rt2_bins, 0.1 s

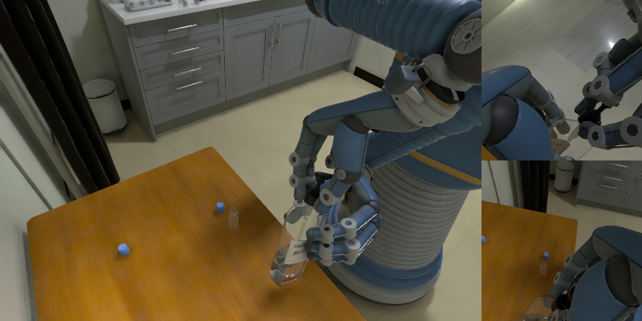R 729 66 276, 35 17 -92, -15 -96 -24, 20, tips 27 50 198, 42 95 199, 11 97 199, -19 69 90. L 746 80 205, 99 -10 -1, -10 -97 -22, 39, tips 26 -40 198, 37 -105 199, 7 -104 199, -22 -103 194. Camera 1026 271 679, -40 -61 -69, -84 55 0

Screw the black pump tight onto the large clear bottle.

0 128 128 128 128 128 128 247 128 128 128 128 128 128 128 128 128 128 128 128 128 128 128 128 128 128 215 128 128 128 128 128 128 128 128 128 128 128 128
